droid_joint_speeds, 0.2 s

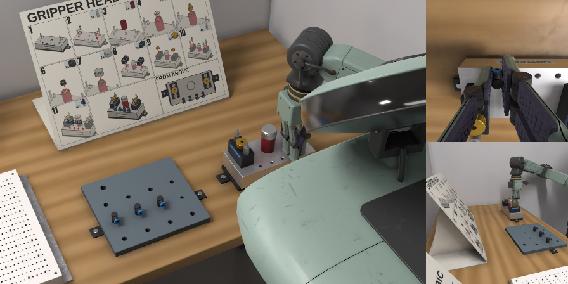R joints 90 100 -74 121 -73 98 -146, 573 -185 69, 0 0 -100, 1 100 0, 11. Torso joints 615. Base. Camera -271 483 1070, 64 -36 -68, -47 -88 3

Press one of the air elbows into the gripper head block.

[0.01, 0.00, -0.01, 0.01, -0.01, 0.00, 0.01, 1.00, 0.002, 0.000, 0.000, 0.00]
